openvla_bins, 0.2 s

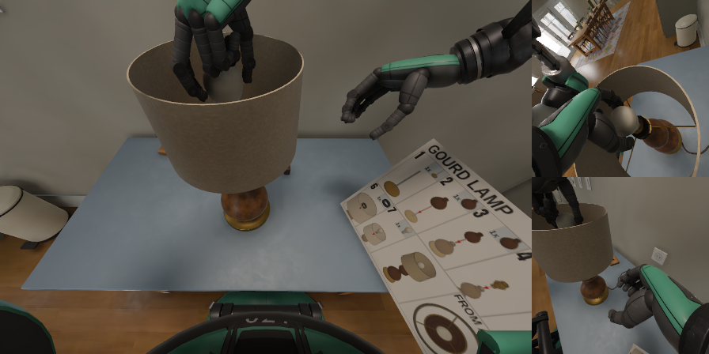R 177 -100 328, -47 76 45, -57 -65 50, 47, tips 15 16 124, 21 78 125, 4 78 125, -13 78 122, -27 80 110. L -63 -143 264, 0 59 81, 82 -46 34, 63, tips 15 -8 124, 24 -85 125, 7 -85 125, -10 -41 66, -22 -39 59. Base. Head 0 45. Camera 550, 0 -60 -80

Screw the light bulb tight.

128 128 128 128 128 128 126 128 128 128 128 128 128 128 128 128 128 128 128 128 128 128 128 128 128 128 128 128 140 128 124 128 128 132 128 128 132 128 128 128 128 128 128 128 128 128 128 128 128
